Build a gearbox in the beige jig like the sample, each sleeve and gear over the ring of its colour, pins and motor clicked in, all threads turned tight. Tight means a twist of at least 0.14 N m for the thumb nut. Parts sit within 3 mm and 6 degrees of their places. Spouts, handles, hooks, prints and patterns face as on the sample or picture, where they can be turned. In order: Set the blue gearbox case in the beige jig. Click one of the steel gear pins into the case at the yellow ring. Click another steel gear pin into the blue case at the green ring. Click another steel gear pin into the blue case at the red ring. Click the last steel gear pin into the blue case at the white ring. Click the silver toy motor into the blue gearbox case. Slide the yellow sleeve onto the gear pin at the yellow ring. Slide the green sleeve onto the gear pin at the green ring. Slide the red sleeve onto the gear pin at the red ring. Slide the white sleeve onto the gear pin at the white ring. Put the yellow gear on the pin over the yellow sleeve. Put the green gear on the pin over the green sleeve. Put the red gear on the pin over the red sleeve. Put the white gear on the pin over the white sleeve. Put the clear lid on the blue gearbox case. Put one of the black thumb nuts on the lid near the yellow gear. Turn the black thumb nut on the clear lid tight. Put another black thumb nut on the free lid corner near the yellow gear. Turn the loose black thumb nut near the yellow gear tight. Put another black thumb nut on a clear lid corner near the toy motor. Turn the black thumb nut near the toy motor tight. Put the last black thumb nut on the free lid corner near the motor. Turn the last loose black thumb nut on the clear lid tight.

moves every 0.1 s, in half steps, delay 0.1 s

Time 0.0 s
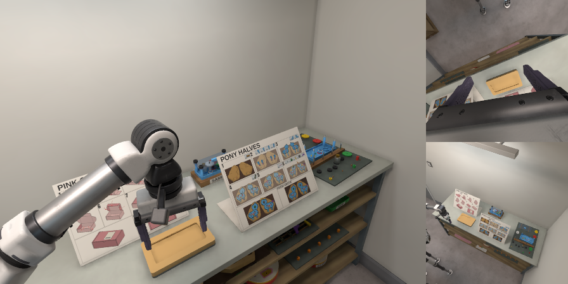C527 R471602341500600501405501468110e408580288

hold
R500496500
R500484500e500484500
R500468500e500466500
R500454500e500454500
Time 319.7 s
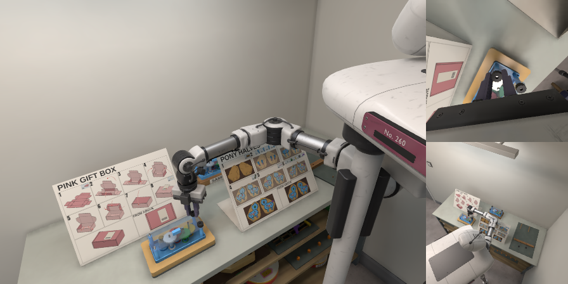C527 R468661416501600499586499449021e550598452

R500502500500570500500
hold
R501502502500504500500
hold
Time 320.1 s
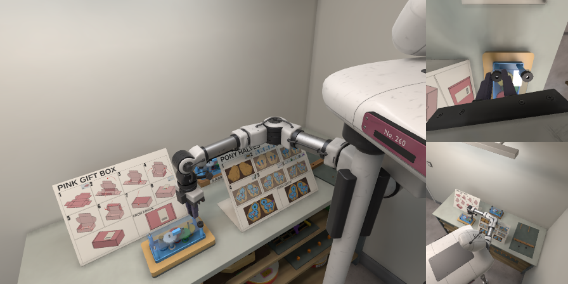C527 R468661416501600499566499425021e550598452

R500502500500500500510
R500502500500500500508
hold
R500502500500498500500
R498498501500492500500
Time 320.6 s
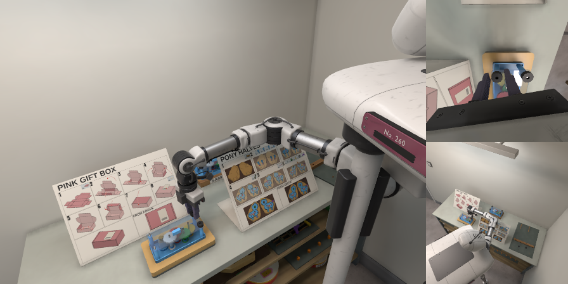C527 R468661416501600499566499425029e550598452

R500498500500456500500e497508499
R500498500500416500500
R501500502500394500500
R501500502500390500500
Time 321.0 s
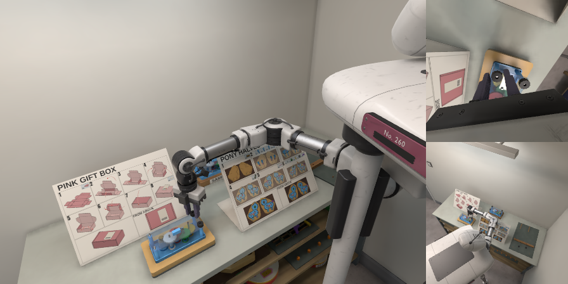C527 R468661416501600499594499466029e550599452

R500502500500390500500
R500502500500390500500
R500500500500392500500
R500500500500392500500
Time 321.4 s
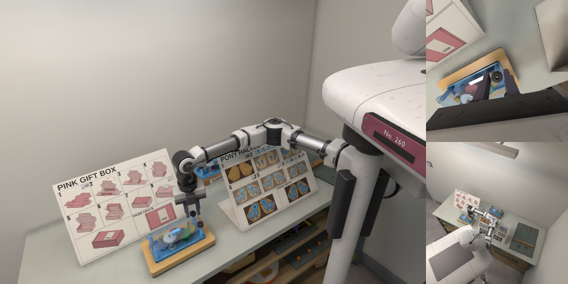C527 R468661416501600499591500542029e551599452

R500500500500390500500
R500500500500390500500
R500500500500390500500
R500500500500390500500e501510502
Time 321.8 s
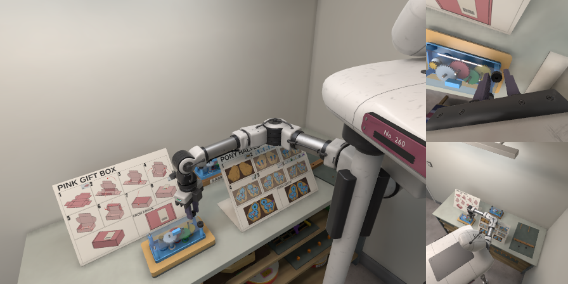C527 R468661416501600499534501594029e550599452

R500500500500390500500
R500500500500392500500
R500500500500392500500
R499500498500398500500
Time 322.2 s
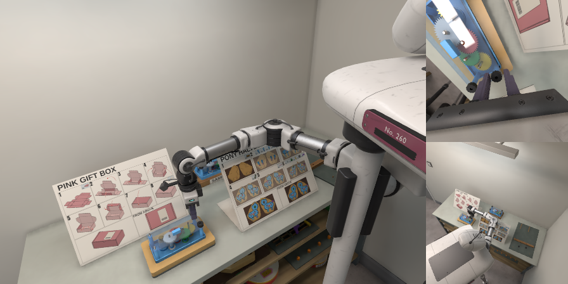C527 R468661416501600499458501591029e551600452

R500500500500434500500
R500500500500474500500
hold
R500500500500500500500
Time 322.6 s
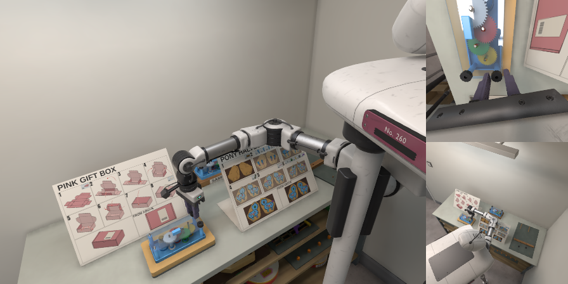C527 R468661416501600499433501575029e551600452

R500500500500500500471
hold
hold
hold
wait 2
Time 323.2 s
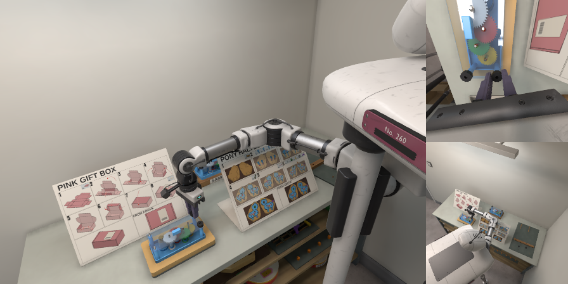C527 R468661416501600499433501575022e551600452

R500500500500506500500
R500500500500542500500
R500500500500578500500
R500500500500598500500
R500500500500602500500
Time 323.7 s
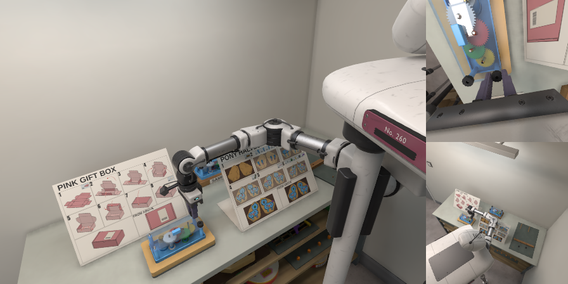C527 R468661416501600499465501594022e550600452

R500500500500604500500
R500500500500604500500
R500500500500604500500e500504500
R500500500500602500500
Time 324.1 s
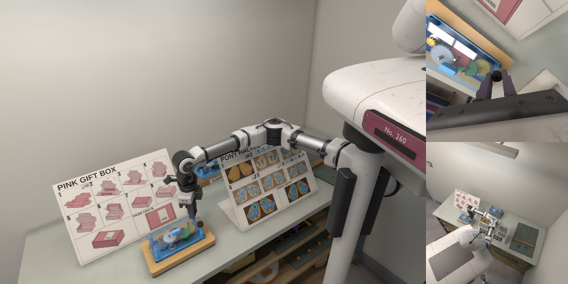C527 R468661416501600499537501593022e550599452

R500500500500602500500
R500500500500604500500
R501500502500604500500
R501500502500602500500
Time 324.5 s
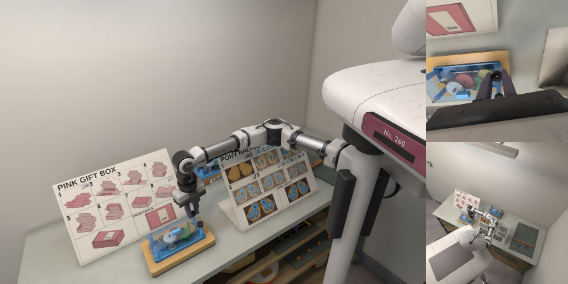C527 R468661416501600499590500543022e550599452

R501500502500602500500
R501500502500600500500
R500500500502578499500
R500500500502552499500e500508500
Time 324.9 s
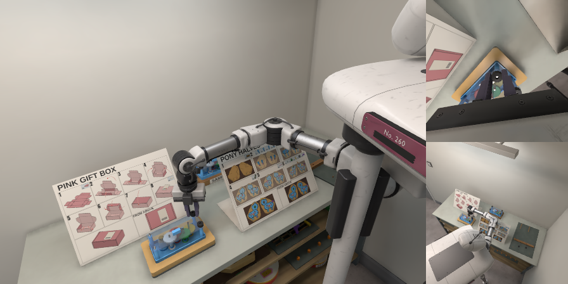C527 R468661416501600499597499476022e550598452

R500500500500530500500
R500500500498516501500
R500500500500508500500
hold
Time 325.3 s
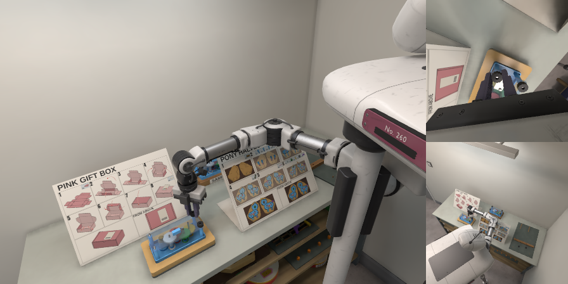C527 R468661416501600499591499458022e551600452

hold
R500500500500500500510
hold
hold
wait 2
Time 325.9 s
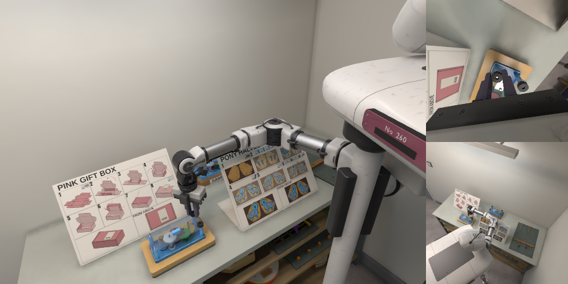C527 R468661416501600499590499457032e550600452

hold
R500496500
R500476500
R506452498500496500500
R532436488500486500503
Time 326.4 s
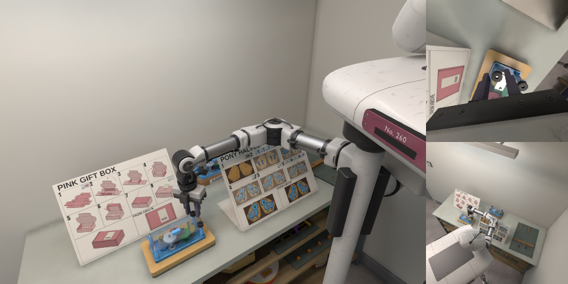C527 R468658416501600499591499458032e551597452

R564436481500478500500
R591452479500472500500
R607472480500470500500
R612486493500470500500
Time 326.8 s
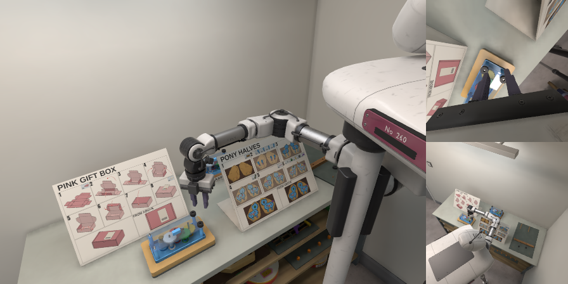C527 R482647412501600499596499473035e562591459

R614492508499472498500
R615494520499472498500
R615496529501470497500
R613498534501470497500e611510531
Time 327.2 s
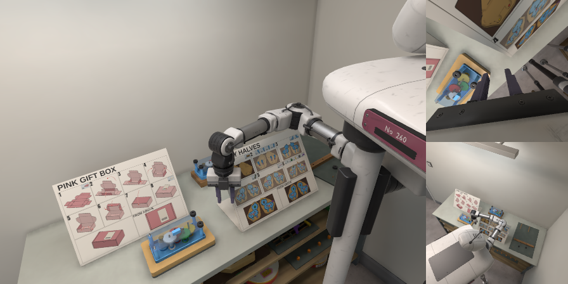C527 R505644414500600500600500493035e582590467

R612498537499470498500e617518524
R611498540499470498500e625518518
R609496542500470500500e629516508
R609500542500470500500e631520496
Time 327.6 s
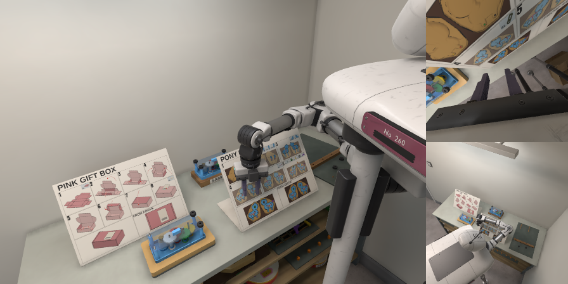C527 R528644422500600500599500515035e607594471

R608500543501472497500e637520489
R607500546501472497500e640522477
R606500548499470498500e644504460
R606502550499470498500e646490444
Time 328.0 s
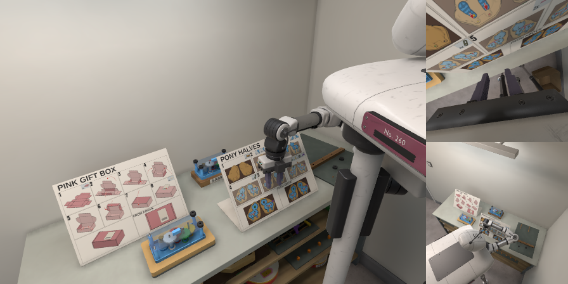C527 R551644431499600500594501535035e637597466

R604504551501472497500
R603506552501472497500
R600506555500470500500e621502411
R599508558500470500500e611494404
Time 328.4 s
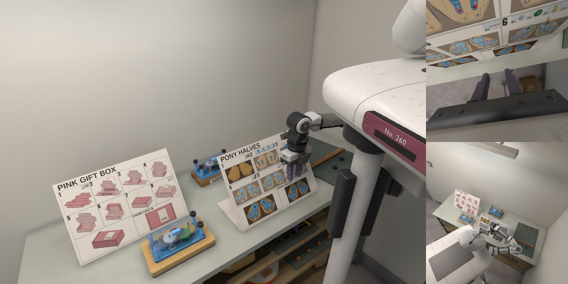C527 R572645442500600500584500554035e665598450

R598510560501470497500e594512410
R595512564501470497500
R594514566499470498500
R592518567499472498500e548492425
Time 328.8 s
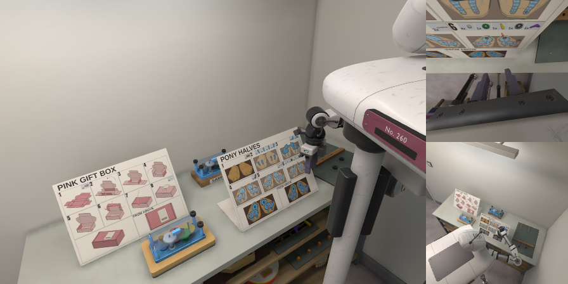C527 R592647455499600500571501570035e681602432

R589520571500472500500e538484436
R584520575500470500500
R581522578500470500500
R580528579501470497500
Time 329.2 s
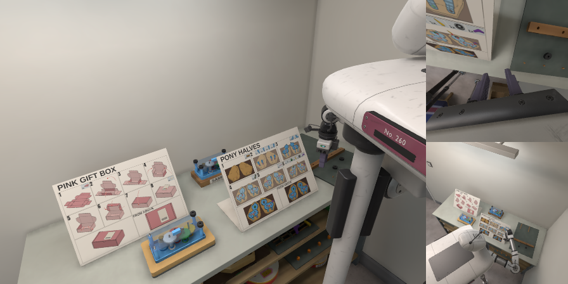C527 R611651470498600499555502583035e688602421

R580530579501470497500
R577534578500470500500
R574538577500470500500
R567548571500472500500
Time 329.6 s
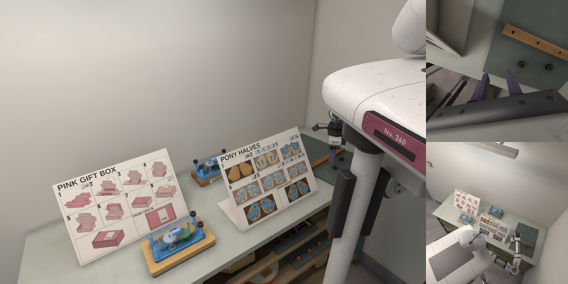C527 R627658486499600498537502593035e688605420

R559554562502474499500
R536552539502482499500
R514544518502490499500
R500526504
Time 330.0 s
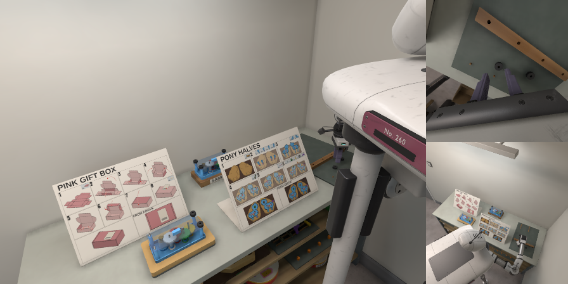C527 R638668496499600498522502598035e687609421

R498510501500498500500
hold
hold
hold
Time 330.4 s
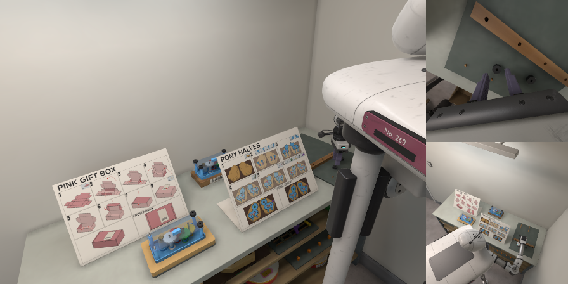C527 R638671497499600499521502598035e687609421

hold
R497520499e499518498
R497540499502500499500
R498544501
R498532501
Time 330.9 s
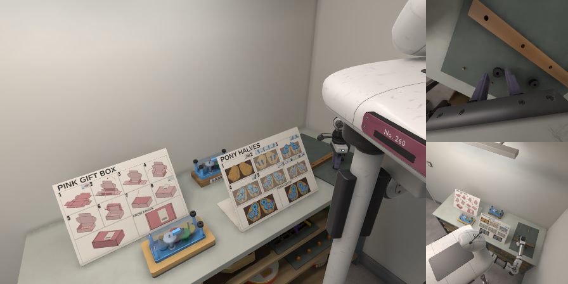C527 R637677497499600499521501598035e687613421

R500518500
R500506500
hold
R500500500500500500465
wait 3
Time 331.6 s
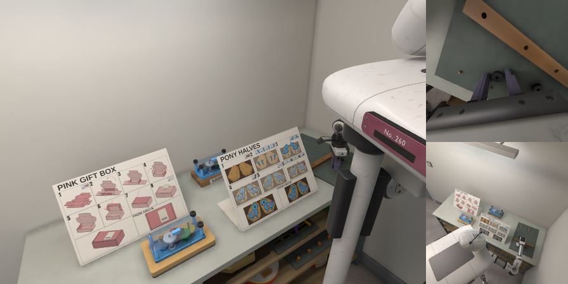C527 R637679497499600499521501598035e687614421

hold
hold
R500498500
R500486500
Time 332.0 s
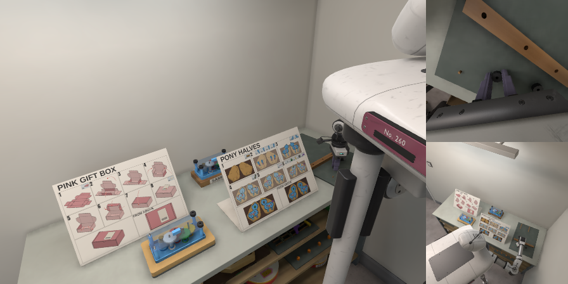C527 R637679497499600499521501598022e687614421

R500472500
R500466500
R500470500
R500482500
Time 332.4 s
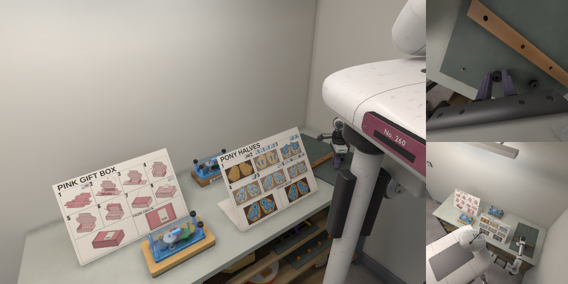C527 R637674497499600499521501598022e687611421

hold
hold
R500500500
R498498496500498500500
R485490485500492500500
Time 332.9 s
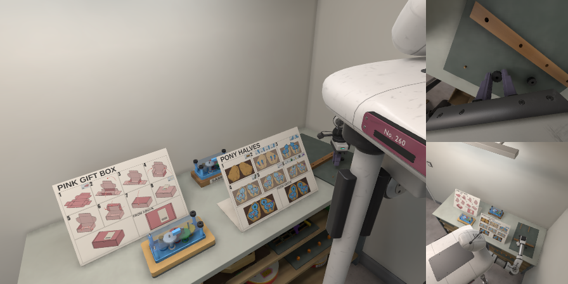C527 R637672497499600499520501598022e687611421

R467478468500482500500
R447464447500470500500
R430456432500462500500
R419450422500456500500e499484503
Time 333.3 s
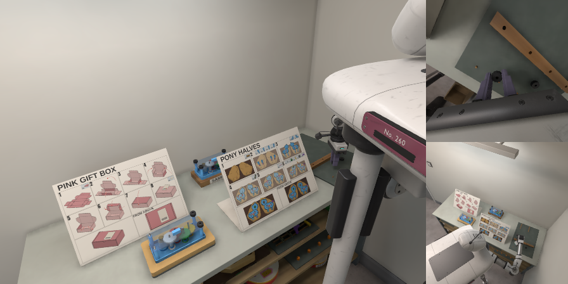C527 R629667489499600500505500600022e688607420

R413450420498454501500
R411452419498452501500
R409452419498452501500
R405454421498452501500
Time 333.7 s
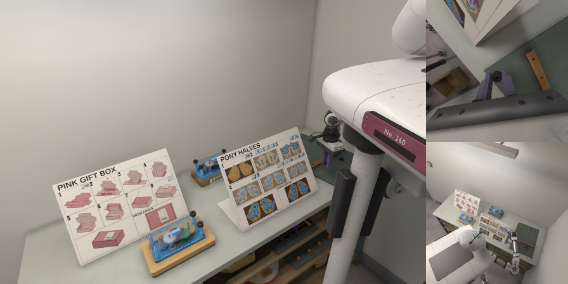C527 R611656472499600500472500596022e686603423

R403456422498452501500
R402460422500452500500
R400462423500454500500
R399466426498454501500
